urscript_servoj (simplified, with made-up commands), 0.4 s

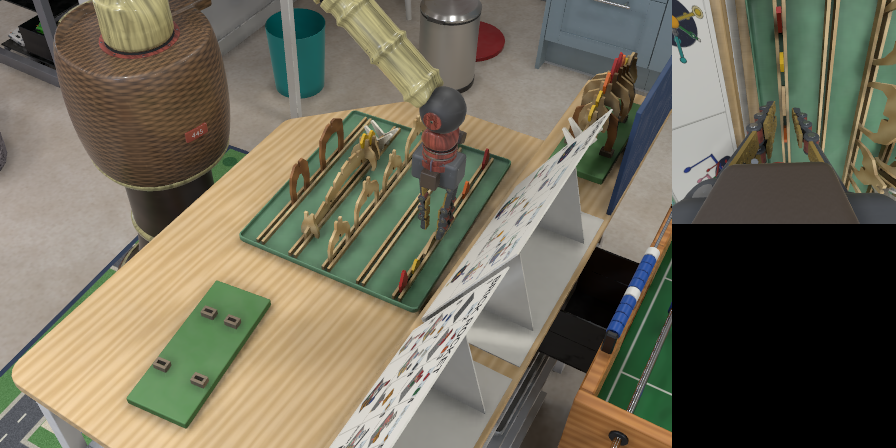R joints -12 58 19 51 -1 52 87, 789 162 74, 1 -1 -100, -96 -27 0, 26. Torso joints 294. Base. Camera 1472 -710 1171, -53 47 -71, 69 72 -3
servoj([-0.2132, 1.0135, 0.3329, 0.8858, -0.0091, 0.8991, 1.5126])
rq_move(205)
set_torso([0.294])
set_base([0.000, 0.000, 0.0000])

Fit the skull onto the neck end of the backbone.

servoj([-0.2140, 1.0259, 0.3339, 0.8793, -0.0088, 0.8915, 1.5115])
set_base([0.000, 0.000, 0.0001])
